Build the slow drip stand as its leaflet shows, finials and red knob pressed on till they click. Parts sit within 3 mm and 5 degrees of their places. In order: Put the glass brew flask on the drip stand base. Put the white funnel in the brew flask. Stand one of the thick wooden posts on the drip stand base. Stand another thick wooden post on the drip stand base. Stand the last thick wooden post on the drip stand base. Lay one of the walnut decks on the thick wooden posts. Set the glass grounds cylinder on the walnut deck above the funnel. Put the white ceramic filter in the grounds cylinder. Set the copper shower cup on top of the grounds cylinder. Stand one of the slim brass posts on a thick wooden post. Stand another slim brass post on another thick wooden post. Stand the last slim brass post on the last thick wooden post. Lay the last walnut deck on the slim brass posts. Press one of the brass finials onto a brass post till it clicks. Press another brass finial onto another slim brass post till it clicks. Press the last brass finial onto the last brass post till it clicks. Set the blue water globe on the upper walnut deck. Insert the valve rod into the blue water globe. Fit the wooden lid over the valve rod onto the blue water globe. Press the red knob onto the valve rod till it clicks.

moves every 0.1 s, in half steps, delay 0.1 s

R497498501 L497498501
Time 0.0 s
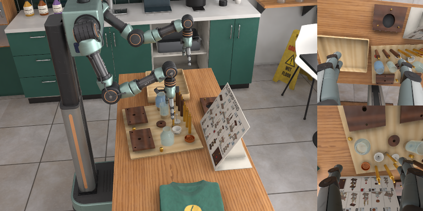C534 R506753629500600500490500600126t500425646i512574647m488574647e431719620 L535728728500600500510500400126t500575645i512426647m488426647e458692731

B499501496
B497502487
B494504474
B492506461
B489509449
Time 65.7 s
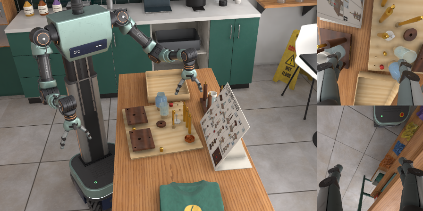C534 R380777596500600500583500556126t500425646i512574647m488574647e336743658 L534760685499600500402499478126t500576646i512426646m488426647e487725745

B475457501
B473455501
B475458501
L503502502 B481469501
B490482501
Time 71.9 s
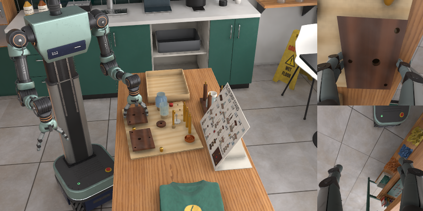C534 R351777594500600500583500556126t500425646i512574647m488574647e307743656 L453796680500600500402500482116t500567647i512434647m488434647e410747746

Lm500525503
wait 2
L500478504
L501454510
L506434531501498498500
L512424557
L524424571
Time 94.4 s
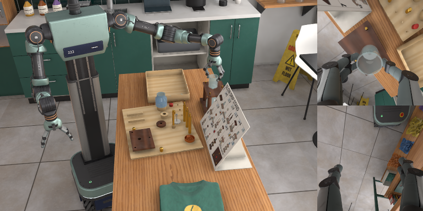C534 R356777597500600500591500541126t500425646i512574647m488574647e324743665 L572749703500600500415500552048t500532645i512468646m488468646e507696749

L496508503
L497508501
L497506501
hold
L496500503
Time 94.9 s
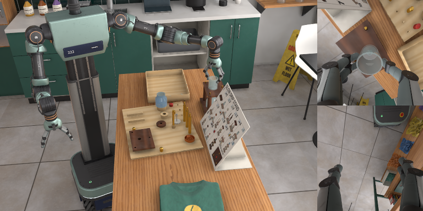C534 R356777597500600500591500541126t500425646i512574647m488574647e324743665 L573752703500600500415500552048t500532645i512468646m488468646e507697749

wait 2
Lt500489498i500509499m500509499
L496502503t500499500i500501500m500501500
Lt500501500i500499500m500499500
L496500503t500502500i500497500m500497500
L497498501t500503500i500497500m500497500
L497492501t500507500i500493500m500493500
L496480503t500508500
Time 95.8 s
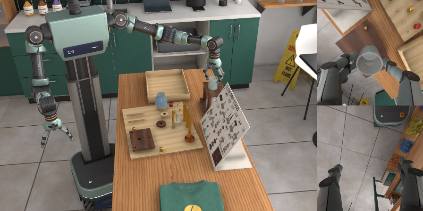C534 R356777597500600500591500541126t500425646i512574647m488574647e324743665 L573752703500600500415500552056t500537645i512464646m488464646e507697749

L496468503t500506500
L496464503
L496466500
L496478500
hold
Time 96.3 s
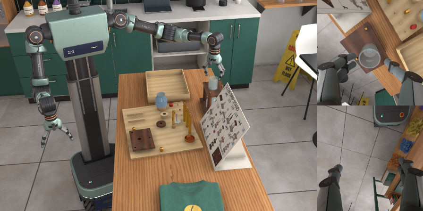C534 R356777597500600500591500541126t500425646i512574647m488574647e324743665 L572745703500600500415500553066t500542645i512459646m488459646e508694750

hold
L498498503
L496498500t500496500i500504500m500504500
L494496483500502500500t500488500i500512500m500512500
L489492457500504500500t500488500m500512500
L478494428500506500500t500488500i500512500m500512500
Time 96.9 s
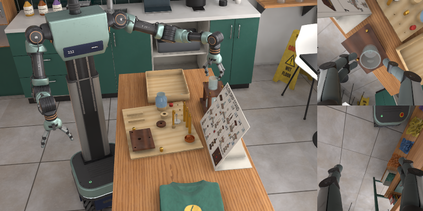C534 R356777597500600500591500541126t500425646i512574647m488574647e324743665 L572744699500600500416500554050t500534645i512467646m488467647e508696745

L468498411500508500500t500488500i500512500m500512500
L455506404500510500500t500495500i500504500m500504500
L444512407500510500500t500494498i500505499m500505499
L431516415498512499500t500497500i500503500m500503500
L420518425498512499500t500496500i500504500m500505500
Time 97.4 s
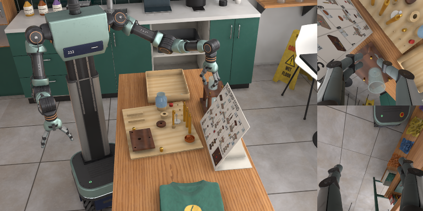C534 R356777597500600500591500541126t500425646i512574647m488574647e324743665 L560747675500600500421500561029t500523644i512477646m488477646e503706728

L410520440500512500500i500504501
L400520449500510500500t500494499i500505499m500505499
L396520460500510500500t500486495i500511497m500511497
L393520470498510499500t500498499i500502499m500502499
L394526489499510502500t500504502i500498501m500498501
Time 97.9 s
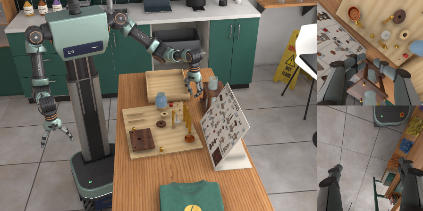C534 R356777597500600500591500541126t500425646i512574647m488574647e324743665 L534753662501600500427501569009t500512642i512486645m488486645e494719727

L401536504499510502500t500508503
L419558521499508502500
L441578531501506503500
L464592528
L480594519
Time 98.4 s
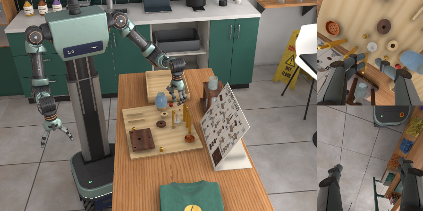C534 R356777597500600500591500541126t500425646i512574647m488574647e324743665 L516767666500600500432500573022t500520645i512481646m488482646e486727736

L491576511
L497556505
L499526502
L496508503
hold
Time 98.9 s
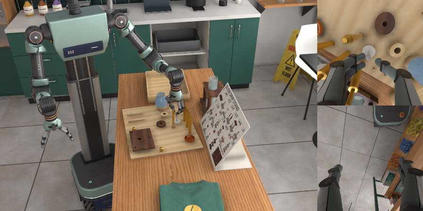C534 R356777597500600500591500541126t500425646i512574647m488574647e324743665 L514783667499600500432499573022t500520645i512481647m488482647e480732739

hold
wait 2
L502498501
L503498499
hold
hold
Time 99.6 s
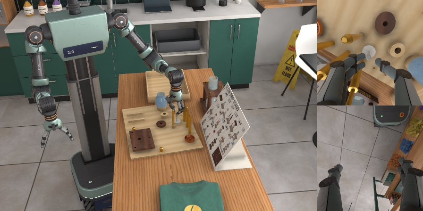C534 R356777597500600500591500541126t500425646i512574647m488574647e324743665 L515783667500600500432500573022t500520645i512481647m488482646e480732739

hold
L498510503
L498522503499500497500
L498524503
L499516502
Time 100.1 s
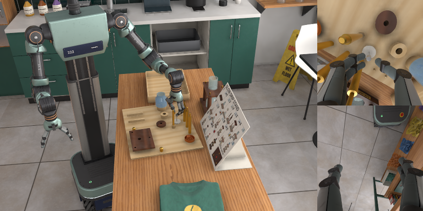C534 R356777597500600500591500541126t500425646i512574647m488574647e324743665 L515786667500600500432500573022t500520645i512481647m488482647e479733738

L497508501
hold
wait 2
Lt500495500i500505500m500505500
hold
Li500505500m500505500
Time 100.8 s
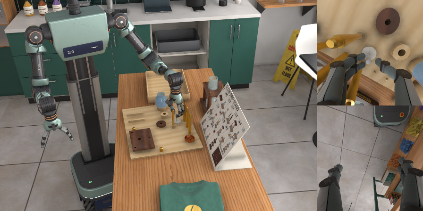C534 R356777597500600500591500541126t500425646i512574647m488574647e324743665 L515788667501600500432501573021t500520645i512482647m488482647e478734738

Lt500495500i500505500m500505500
L499498502t500496500i500505500m500505500
Lt500495500i500505500m500505500
Lt500495500i500505500m500505500
Lt500498500i500505500m500505500
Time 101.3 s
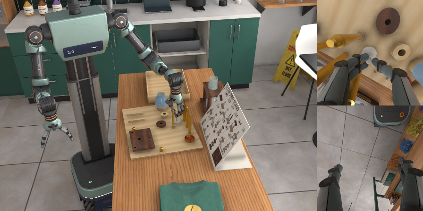C534 R356777597500600500591500541126t500425646i512574647m488574647e324743665 L515788667501600500432501573005t500511646i512490647m488490647e478734738

Li500501499m500502499
Lt500496498i500503498m500504498
Lt500493496i500505497m500505497
hold
Lt500493497m500506498
Li500505498m500505498
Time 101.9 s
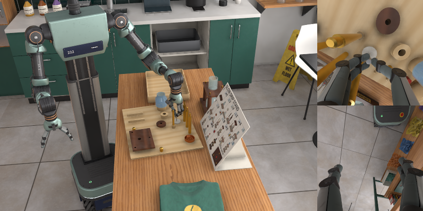C534 R356777597500600500591500541126t500425646i512574647m488574647e324743665 L515788667501600500432501573002t500510645i512491646m488492646e478734738

hold
hold
L499478502
L499456502
L499428502
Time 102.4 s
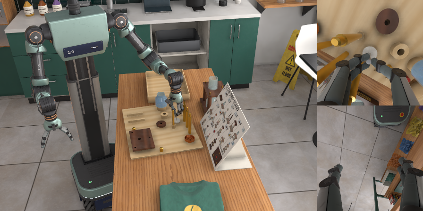C534 R356777597500600500591500541126t500425646i512574647m488574647e324743665 L515784667501600500432501573002t500510645i512491646m488492646e479733739

L498410503
L496396507501500503500
L495396513
L503402523503498504500
L515414534
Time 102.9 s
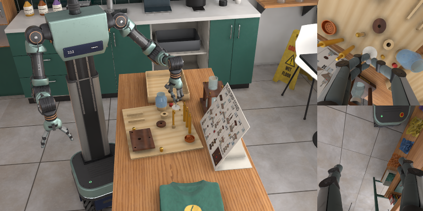C534 R356777597500600500591500541126t500425646i512574647m488574647e324743665 L514761669500600500432500573002t500510645i512491646m488492646e488726741

L538424542503496504500
L559432547501496503500
L571436545500496500500
L577438543498496499500
L575438542498496499500
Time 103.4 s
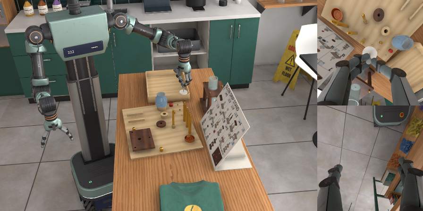C534 R356777597500600500591500541126t500425646i512574647m488574647e324743665 L530741681498600501429498570002t500510645i512491646m488492646e505701753

L577438543498496499500
L577442543498494499500
L578444546501494498500
L579448547501494498500
L584456550501494498500
